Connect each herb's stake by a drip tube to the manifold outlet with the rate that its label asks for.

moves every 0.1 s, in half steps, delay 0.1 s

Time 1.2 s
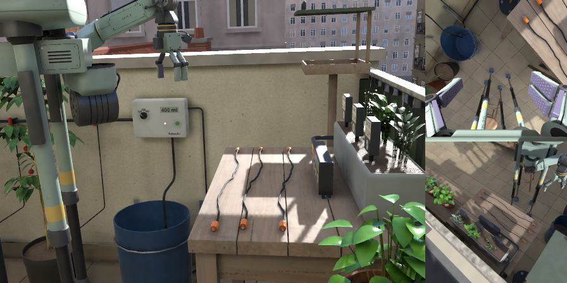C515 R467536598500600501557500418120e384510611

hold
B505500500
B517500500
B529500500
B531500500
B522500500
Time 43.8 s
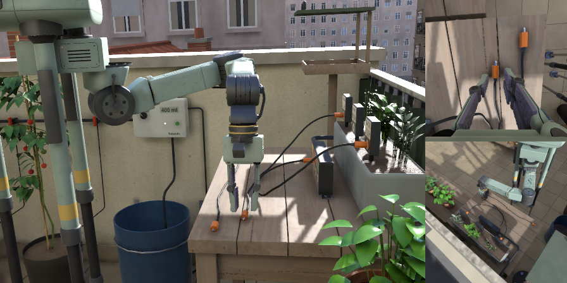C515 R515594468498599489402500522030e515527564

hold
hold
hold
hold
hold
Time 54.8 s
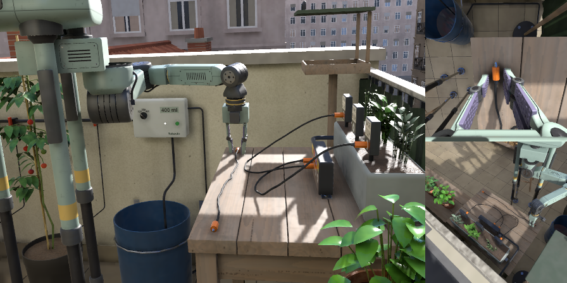C515 R519595594502599510599500484023e437536627

R501502503500500500500
hold
hold
hold
hold
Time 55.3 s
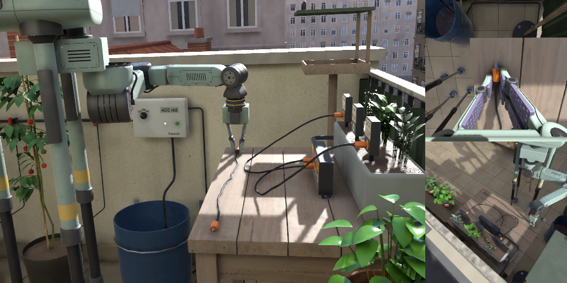C515 R519595594502599510599500484013e436536627

hold
hold
hold
R503480499506508496500
R505458498511518489500
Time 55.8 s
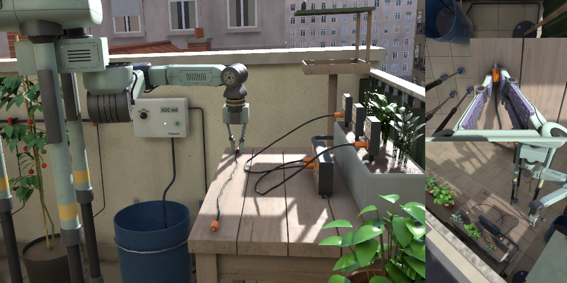C515 R519594594503599511598499482013e436535627

R515440495515526484500
R522436493517530483500
R532436489519530484500
R540438485519530484500
R547442484522530483500
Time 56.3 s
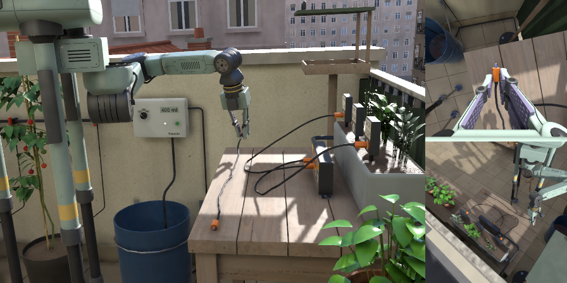C515 R526578592521595523590490458013e436526625

R552446481522530483500
R558448477522528483500
R562450472522528483500
R563454464521532484500
R560456454519534488500
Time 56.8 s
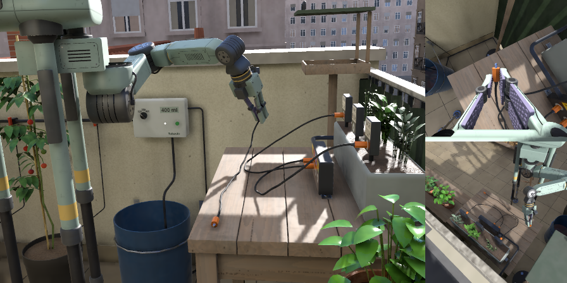C515 R541565585542585532574489433013e445519622

R559458445516534491500
R559462435514536492500
R557466428510538495500
R553472422508540497500
R546476417505540498500
